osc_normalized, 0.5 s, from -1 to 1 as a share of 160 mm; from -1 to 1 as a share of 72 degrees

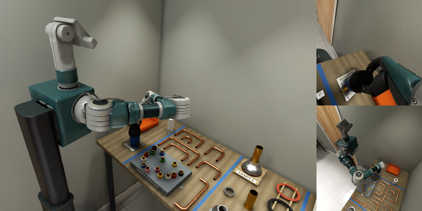R 463 27 1007, -1 0 -100, -35 94 0, 42, tips 15 16 124, 24 72 125, 6 74 125, -10 40 66, -22 40 59. Base. Camera -329 -690 1711, 73 50 -47, 59 -81 5

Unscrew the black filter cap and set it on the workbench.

[0.004, 0.001, 0.025, 0.011, -0.005, 0.780, 0.52, 0.009, 0.166, -0.049, -0.009, -0.095, -0.024, -0.005, -0.087, -0.032, 0.000, 0.000, -0.027, 0.006, 0.000, -0.016, 0.000, 0.000, 0.000]
